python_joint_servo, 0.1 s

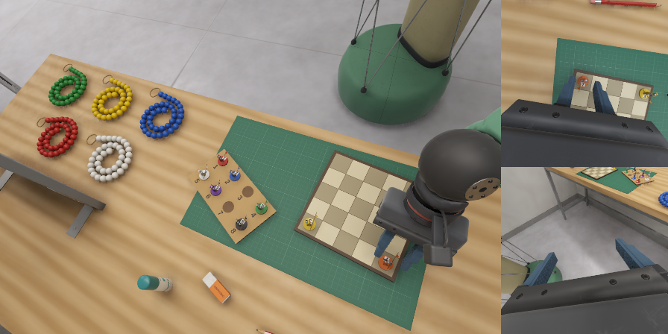R joints 42 27 -24 118 -83 88 -37, 654 -40 144, -12 85 -52, 98 19 9, 110. L joints -8 103 -6 95 -99 56 51, 690 840 53, 35 28 -89, 63 -78 0, 33. Torso joints 521. Camera 847 858 607, 2 -45 -89, -92 34 -19
right.servo_j([0.730, 0.477, -0.419, 2.055, -1.449, 1.543, -0.641])
right.gripper.move(0.110)
left.servo_j([-0.135, 1.801, -0.102, 1.654, -1.734, 0.985, 0.898])
left.gripper.move(0.033)
torso.move(0.521)

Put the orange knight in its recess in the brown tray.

left.servo_j([-0.214, 1.793, -0.045, 1.632, -1.745, 0.962, 0.899])
